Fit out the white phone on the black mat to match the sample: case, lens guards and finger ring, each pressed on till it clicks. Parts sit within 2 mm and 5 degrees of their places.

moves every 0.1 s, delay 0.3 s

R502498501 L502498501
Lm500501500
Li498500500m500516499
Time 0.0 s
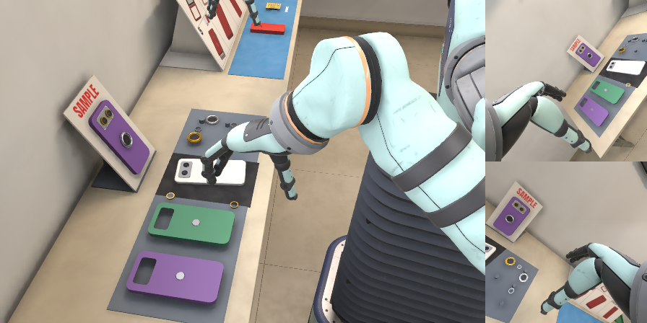C544 R495598456500600500406500535081t513490603i518589604m503589605e559548510 L502595338500600499594500465081t513510603i518411604m503411605e575585290

R501499500 Li496500500m500537488
Li496500500m501548468
Li497500500m502538463
Lm502518471
hold
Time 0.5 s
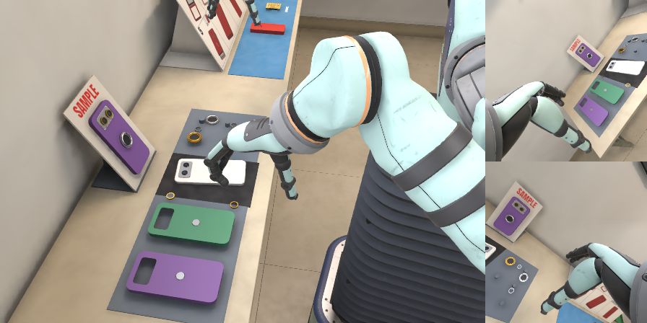C544 R495598456500600500406500535081t513490603i518589604m503589605e559548510 L502595338500600499594500465074t513510603i515411604m503436600e575585290

Lm500502494
Lm500500496
R506498502 L497503501500503500500
R512498503 L491510502500507500500
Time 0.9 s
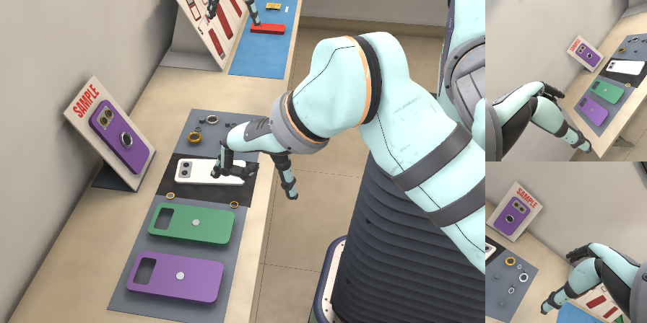C544 R495598456500600500406500535081t513490603i518589604m503589605e559548510 L502595338500600499594500465061t513510603i513411604m505463566e575585290

R520499504 L486515504500512501500
R529499505 L482519505500516501500
R536498506 L481521505500518500500
R541498507 L482520505500519500500
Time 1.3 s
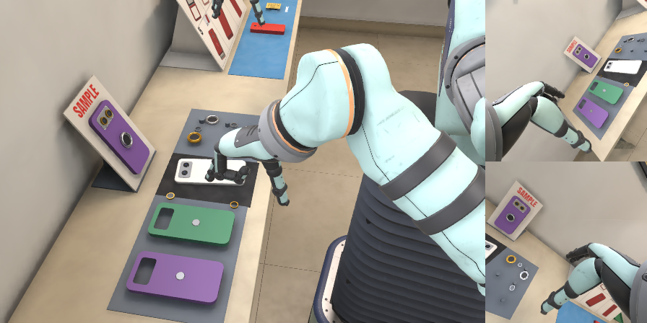C544 R498598456500600500406500535081t513490603i518589604m503589605e560547511 L499599338500600499590499457061t513511603i513411604m505463563e574586290

R544498508 L483519504500519501500
R545498508 L484519504500519501500
R534499506 L485519504500519501500
R516499503 L485518504500518501500
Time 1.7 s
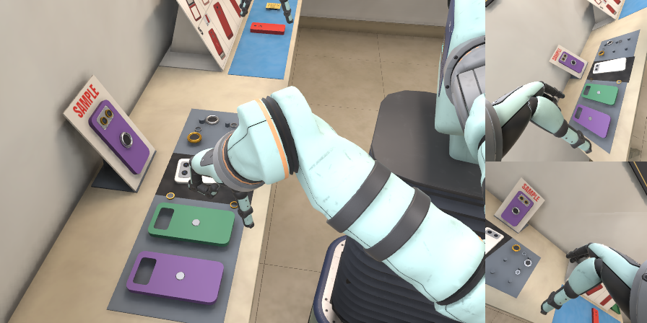C544 R514598459499600500406499535081t513490603i518589604m503589605e567544518 L490609340501600499575499434061t513511603i513411604m505463563e567588291

L485519504501518501500
L486519504501519501500
R501499501500500500500 L487519503500519501500
L488520503500518501500e477516512
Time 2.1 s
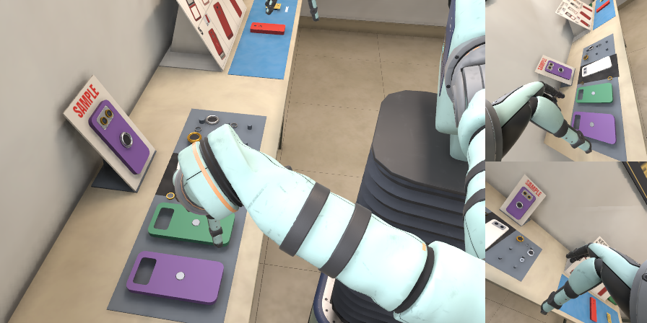C544 R525598461500600500406500535081t513490603i518589604m503589605e572542522 L482618342500600499553499415061t513511603i513411604m505463563e559589294

R502498501 L490521504500518501500
L490522503500519501500
L490524503500518500500
L491526503500518500500
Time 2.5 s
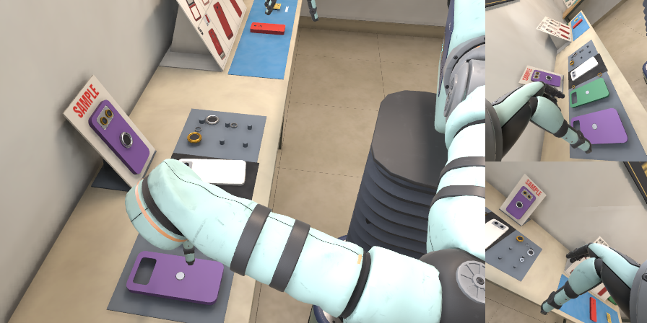C544 R525598461500600500406500535081t513490603i518589604m503589605e572542522 L476628343500600500526500403061t513511603i513411604m505463563e549593298

L494529503499518501500
L497531502499517501500
L499527501500512501500
L501520501
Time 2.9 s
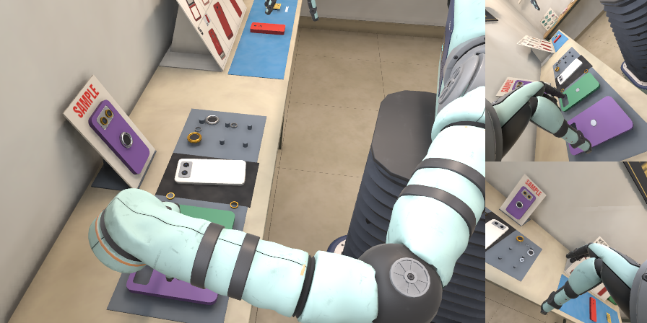C544 R525598461500600500406500535081t513490603i518589604m503589605e572542522 L471640345501600501497501400061t513511603i513411604m505463563e539601306

L502513501
L502507500
hold
hold
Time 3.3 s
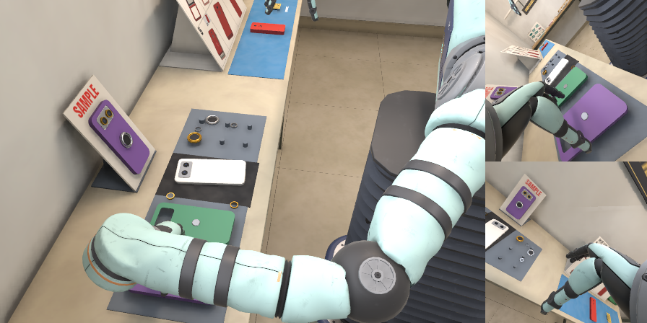C544 R525598461500600500406500535081t513490603i518589604m503589605e572542522 L470651345500600501483501402061t513511603i513411604m505463563e535608312

hold
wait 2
R503498500 L502497501
L502496501
R502498501
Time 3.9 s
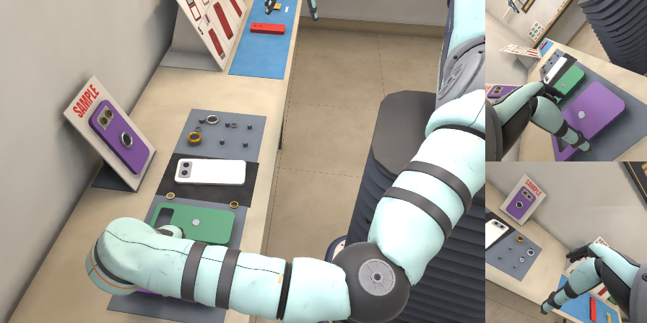C544 R525598461500600500406500535081t513490603i518589604m503589605e572542522 L470653345500600501483501401061t513511603i513411604m505463563e535610312

hold
hold
L502505500
L502512500
L501514500
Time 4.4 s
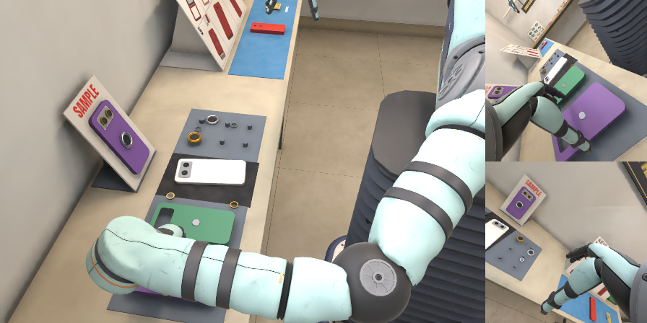C544 R525598461500600500406500535081t513490603i518589604m503589605e572541522 L470652345500600501483501401061t513511603i513411604m505463563e535609312

L501514500
L501509500
L501504500
hold
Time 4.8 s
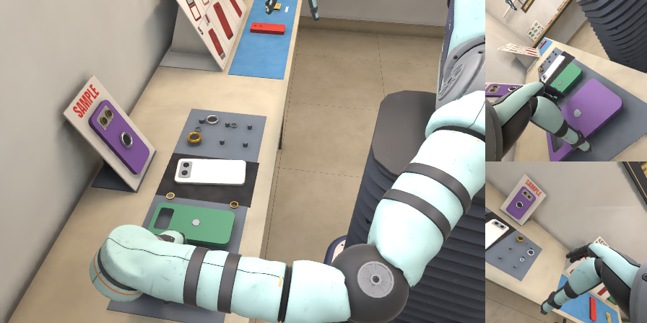C544 R525598461500600500406500535081t513490603i518589604m503589605e572541522 L470657345500600501483501401061t513511603i513411604m505463563e536612313

L502499501
hold
hold
Lt500497501i500502501
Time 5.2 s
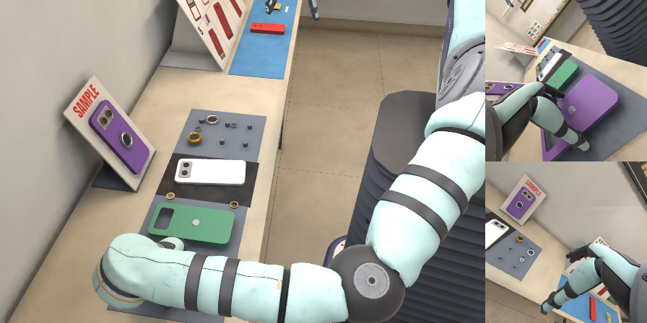C544 R525598461500600500406500535081t513490603i518589604m503589605e572541522 L470661345500600501483501401061t513511603i513411604m505463563e535614314

Lt500495501i499504501
Lt500496501
Lt500495501i500505501
Li500501500
Lt500487503i500508502m500500498
Lt500477502i500517502m500500497
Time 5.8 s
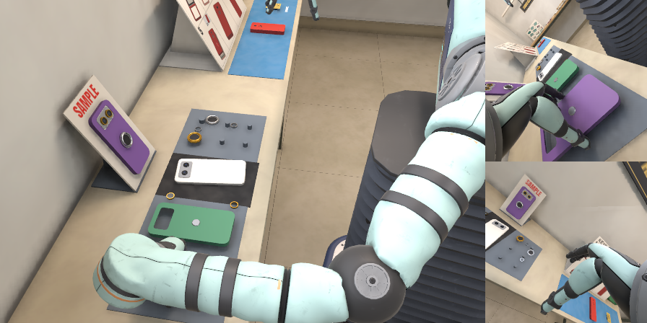C544 R525598461500600500406500535081t513490603i518589604m503589605e572541522 L470661345500600501483501401055t513507604i513416605m505463563e536614314

Lt501470502i501524502
Lm500500497
Lt501474501i501525502m500500497
hold
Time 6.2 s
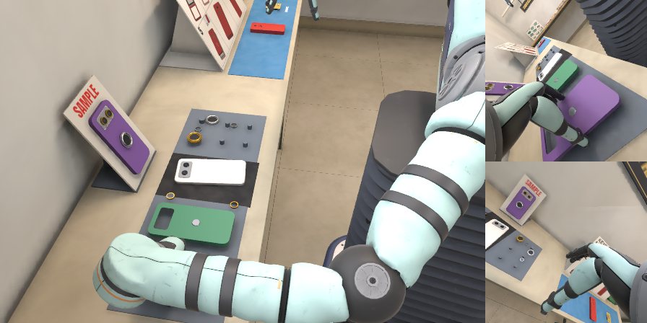C544 R525598461500600500406500535081t513490603i518589604m503589605e572541522 L470660345500600501483501401051t513504605i512418606m505463561e536614314

Lm500500497
L501497501
L501491501
L502484502t500475501m500500498
L503477507
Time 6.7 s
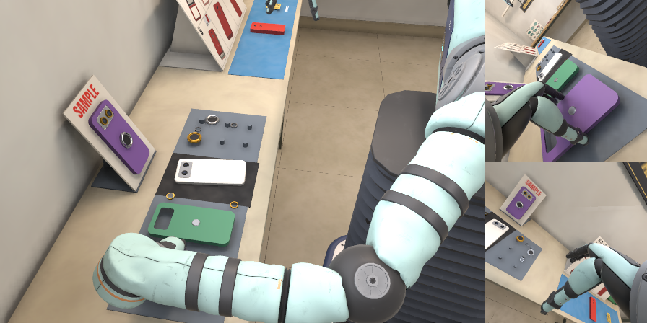C544 R525598461500600500406500535081t513490603i518589604m503589605e572541522 L470660345500600501483501401050t513503605i512417606m505463557e536614314

L504473515
L506480529500498500500m500499498
L508490541500497500500
L509496548500497500500
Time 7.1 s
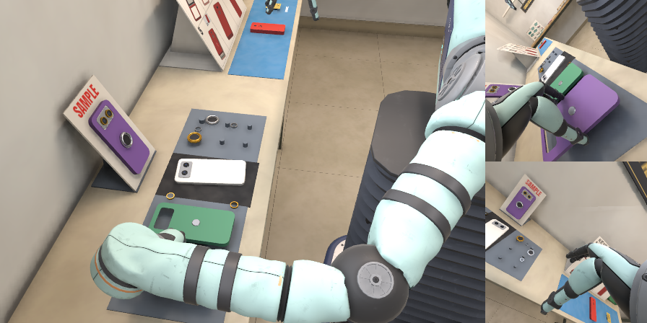C544 R525598461500600500406500535081t513490603i518589604m503589605e572541522 L471655346500600500483500401050t513503605i512417606m505463555e536611312

L509499550501497500500
L509499550501497500500
L510499550501497500500
L510499550501497500500e489514520
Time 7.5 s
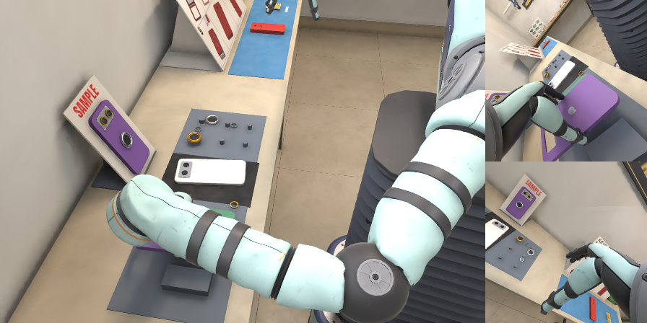C544 R525598461500600500406500535081t513490603i518589604m503589605e572541522 L474650362500600499487499401050t513503605i512417606m505462553e535611313

L509499550501497500500
L509500548500497500500
L509500545500498500500
L508500539
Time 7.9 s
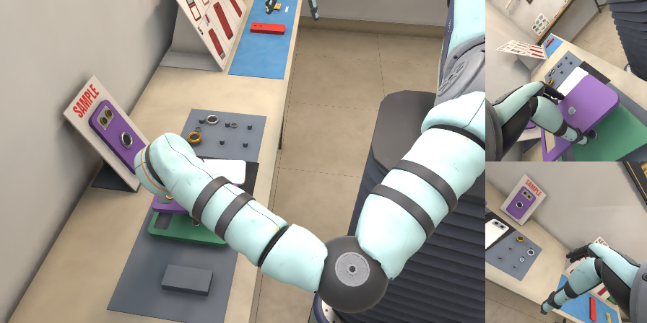C544 R525598461500600500406500535081t513490603i518589604m503589605e572541522 L477650384500600500491500400050t513503605i512417606m505462553e531616319

L506500531501499500500
L505502521
L504503514
L502503507
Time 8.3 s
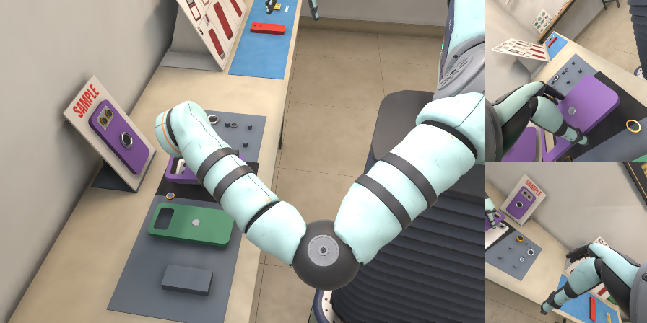C544 R525598461500600500406500535081t513490603i518589604m503589605e572541522 L481651404500600499494499400050t513503605i512417606m505462553e526619328

L501502502
hold
L501499500
hold
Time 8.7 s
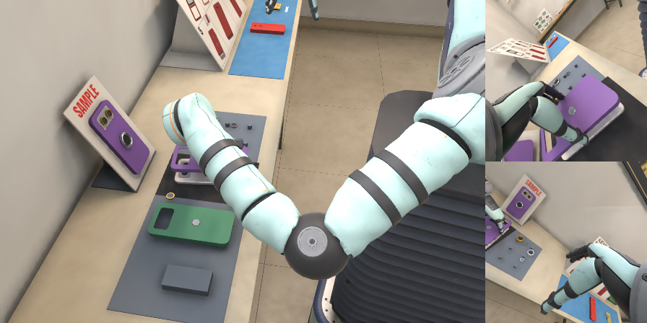C544 R525598461500600500406500535081t513490603i518589604m503589605e572541522 L482653410500600500495500400050t513503605i512417606m505462553e525621333

hold
L502507500501500501500
L502515499501499502500
L502515500
L502511500
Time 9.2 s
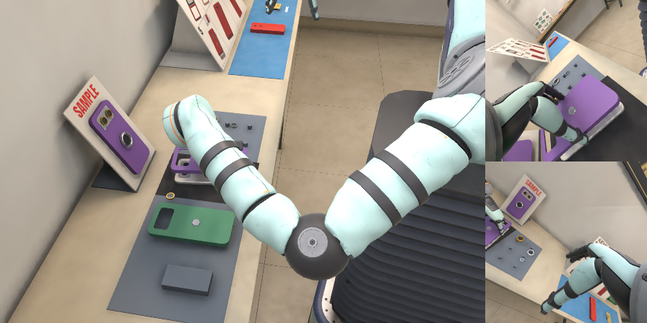C544 R525598461500600500406500535081t513490603i518589604m503589605e572541522 L482654410500600500495500400050t513503605i512417606m505462553e525622333

L501509500e503509505
L501506500
L501503501
hold
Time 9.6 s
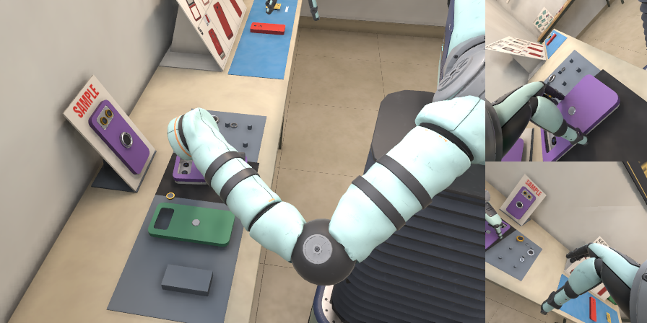C544 R525598461500600500406500535081t513490603i518589604m503589605e572541522 L482660410499600501496501400050t513503605i512417606m505462553e528625333

hold
hold
L501499500t501482501i501520502
Lt500494501i500506501
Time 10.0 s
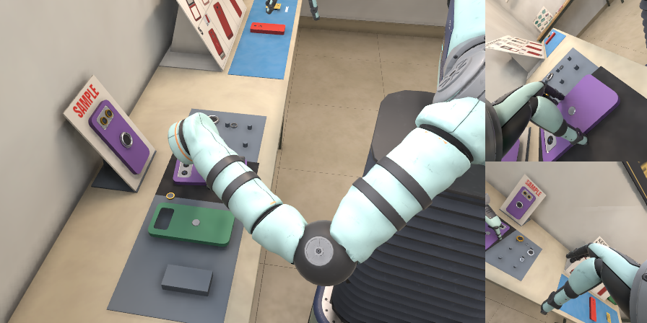C544 R525597461500600500406500535081t513490603i518589604m503589605e572541522 L482662410499600501496501400051t512503605i512417606m505462553e528627334

L501498500t500501500i500499500
Lt500501500
Lt500501500i500498500
Lt500502500i500499500
L502493500
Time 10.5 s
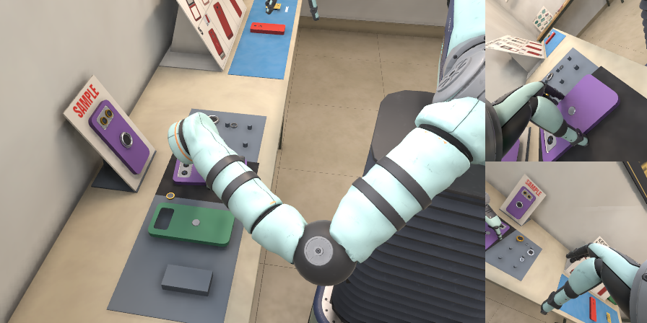C544 R525598461500600500406500535081t513490603i518589604m503589605e572541522 L482662410499600501496501400053t512505605i513416605m505462553e528627334

L502487500500498500500t500502500i500499500
L502489501500486500500t500502499m500501503
L503494501500471499500t500503499i500498499m500501506
L504496500500464499500i500498499m500502506e512506490
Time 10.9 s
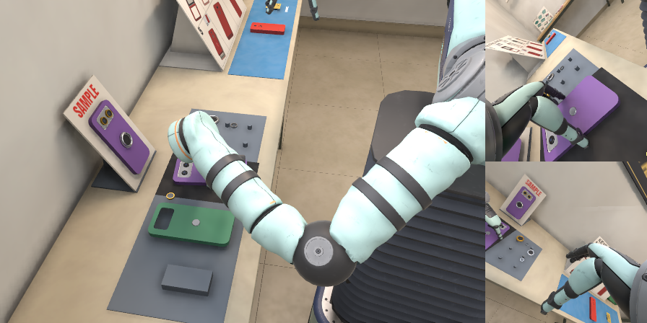C544 R525598461500600500406500535081t513490603i518589604m503589605e572541522 L482660410499600501496501400056t512507604i513414605m505462553e528627333

L505497500500462499500i500498499m500501506e512509495
L505499500500462500500t500502500m500500504e510511501
L504500501499462500500i500499500e507513507
L504501501499466499500i500499500e505514511
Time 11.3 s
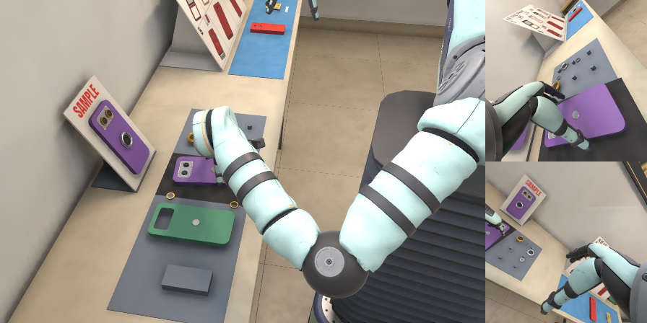C544 R525598461500600500406500535081t513490603i518589604m503589605e572541522 L483658410499600501539501408058t512509604i513413604m505464558e531627329

L504502501500473500500m500500501
L502504500499485500500
L501505500499495500500
L501504500
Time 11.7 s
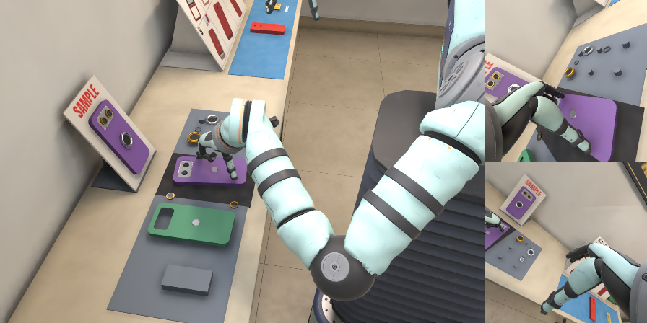C544 R525598461500600500406500535081t513490603i518589604m503589605e572541522 L484659410500600500581500441061t512511603i513411604m505463562e535632331

L502503500
L501503500
L501501500
L501493500t501499501
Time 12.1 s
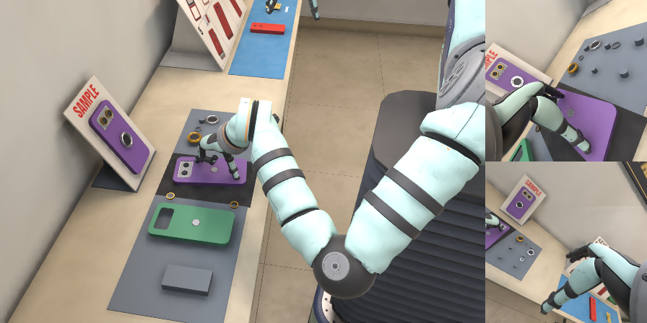C544 R525597461500600500406500535081t513490603i518589604m503589605e572541522 L485660410499600500586501449061t512511603i513410604m505464562e536635333

L501484500i501501501
L501480500
L502482500
L502486500t500501500i500499500
L501491500
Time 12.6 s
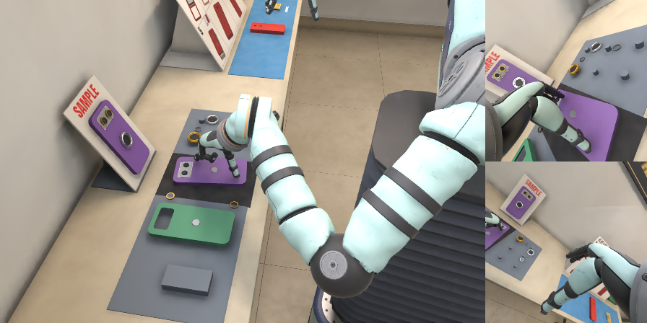C544 R525598461500600500406500535081t513490603i518589604m503589605e572541522 L484658410500600500586500449060t513510603i513411604m505464562e535634333

hold
hold
hold
hold
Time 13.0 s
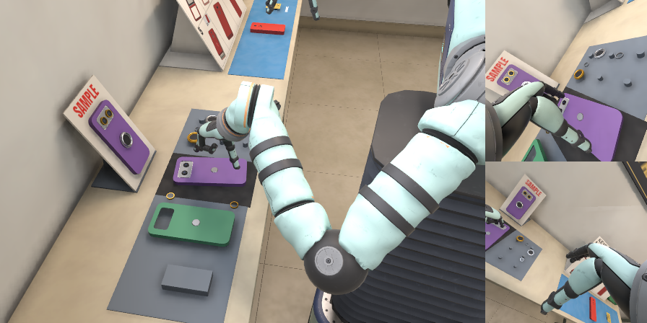C544 R525597461500600500406500535081t513490603i518589604m503589605e572541522 L485652410500600500586500449061t513511603i513411604m505464562e533631333

hold
L503499497500499500500t500496501i500503501
L504499493500498500500t500491500i499508500
L506499488500497500500t500488497i499512495
L508499485500496500500t500489494i500512490
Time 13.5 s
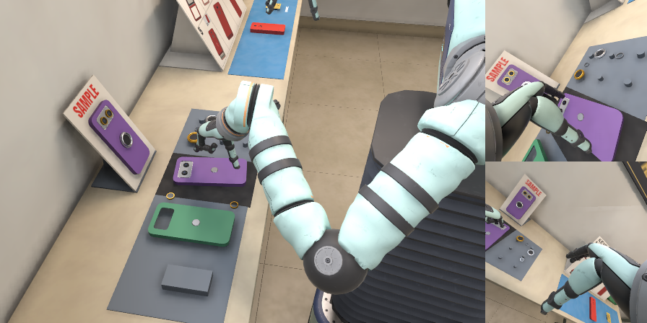C544 R525598461500600500406500535081t513490603i518589604m503589605e572541522 L485652410500600500586500449060t513511603i513412604m505464562e532631333

L509499481500494500500i500511486
L511499478500492500500t501497494i501509491
L512500475499491500500t497503492i501510495
L512502474499491500500t498504490i501510499
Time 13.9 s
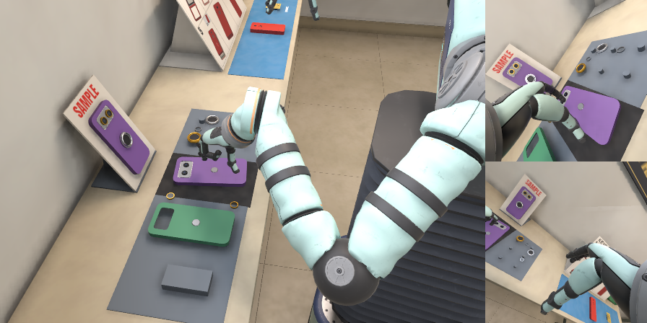C544 R525598461500600500406500535081t513490603i518589604m503589605e572541522 L487652404500600500589500454037t514495603i513427598m505464562e535631328

L511504476500492500500t498502488i500505500
L510507480500493500500t499495492i500505500
L507510486499494500500t500490495i500504500
L505511491499495500500t501490497
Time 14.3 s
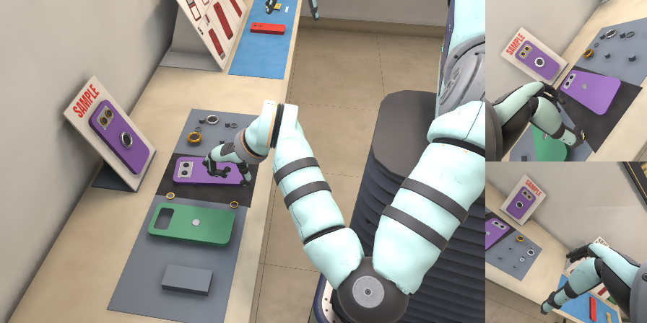C544 R525598461500600500406500535081t513490603i518589604m503589605e572541522 L492653393500600500594500466029t514493597i514438591m505464562e542630320

L503509496500497500500t501491499i500502500
L502507499500498500500t500497499
L501505501
L501503501t500498500
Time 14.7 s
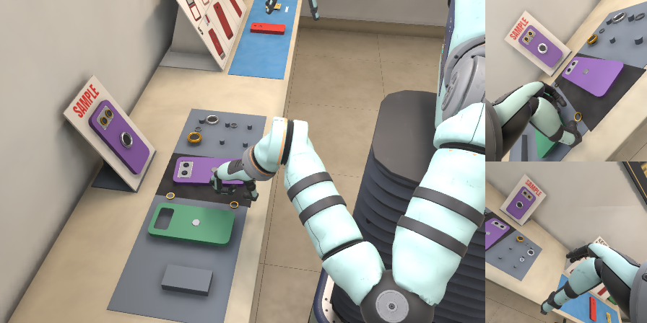C544 R525598461500600500406500535081t513490603i518589604m503589605e572541522 L494658387500600500597500474018t513484591i514443592m505464562e549630315

L501501500t501500500
L501500500t501497499i501504498m500500499
Lt501498500i500499500m500499500
Lt500496499i500503499m500500499
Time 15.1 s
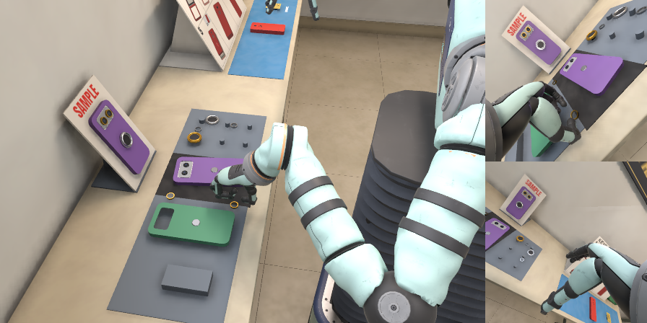C544 R525598461500600500406500535081t513490603i518589604m503589605e572541522 L494661387500600500597500475015t513481591i514443592m505464562e551632316

Lt500499500i500498501m500500501
hold
L501500500
L501506500
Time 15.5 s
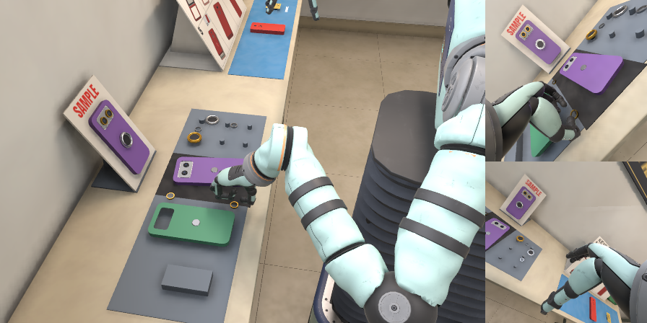C544 R525598461500600500406500535081t513490603i518589604m503589605e572541522 L494661387500600500597500475012t514478590i514444591m505463562e551632316

L501511501
L501510501
L501505501
L501502500
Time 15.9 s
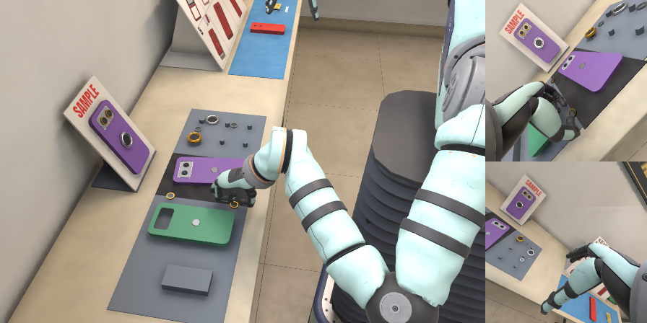C544 R525598461500600500406500535081t513490603i518589604m503589605e572541522 L494664387500600500597500475012t514478590i515443592m505464563e552632316

L502501500i499499501
hold
Lt500500501
Lt500498501i500502502
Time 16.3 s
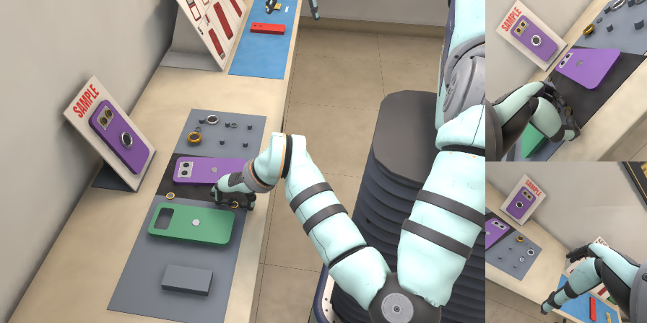C544 R525597461500600500406500535081t513490603i518589604m503589605e572541522 L494666387499600500597501475012t514478590i515443591m505464563e553633316

L501500500t500496500i500504501
L501499500
L502499500t500496500i500505500
Li500505500
hold
Lt500498500i500504501
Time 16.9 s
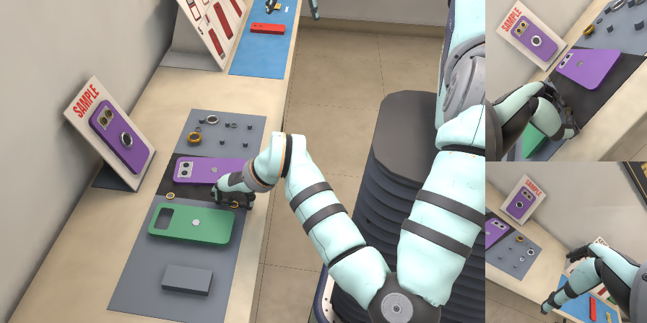C544 R525598461500600500406500535081t513490603i518589604m503589605e572541522 L494665387500600500597500475009t514475590i514445591m505464563e553633316

Lt500502499i500501499
Lt501499498i501503498m500500498
Lm500500497
Lt501497499
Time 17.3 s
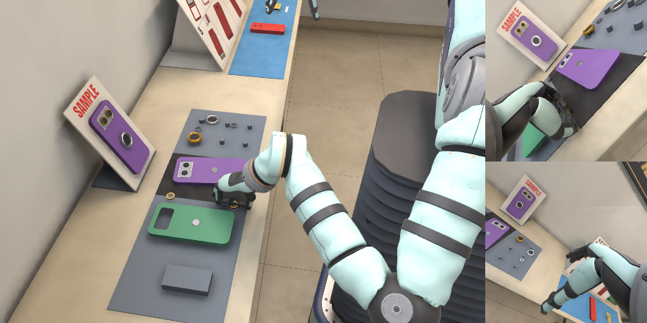C544 R525598461500600500406500535081t513490603i518589604m503589605e572541522 L494665387500600500597500475005t514473591i515448592m505464563e553633316

Li500503500m500500497
Lm500500497
hold
L501498500t500497499i501504499
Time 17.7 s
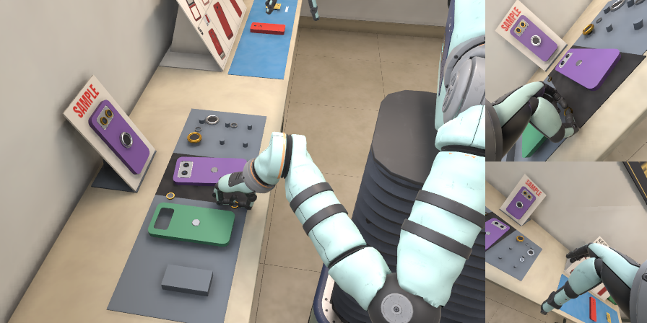C544 R525598461500600500406500535081t513490603i518589604m503589605e572541522 L494666387500600500597500475005t515474590i515449591m505463560e553633316

L501492500t500496499m500500499
L500484501
L495476505t500495499i500505498m500499499
L488473510
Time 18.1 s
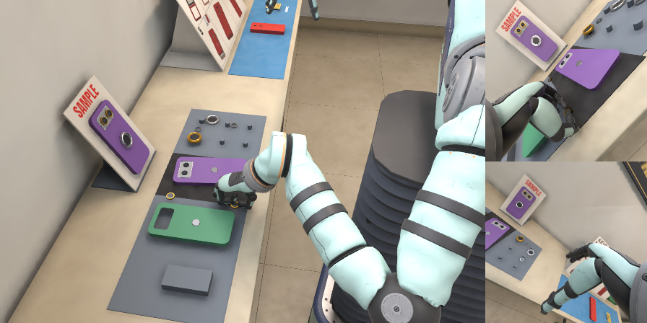C544 R525598461500600500406500535081t513490603i518589604m503589605e572541522 L494665387500600500597500475005t515474590i515450592m505463557e553633316

L477481519t501493497i501506497m500500498
L467492527
L463498529i501507497m500500498
L464501528
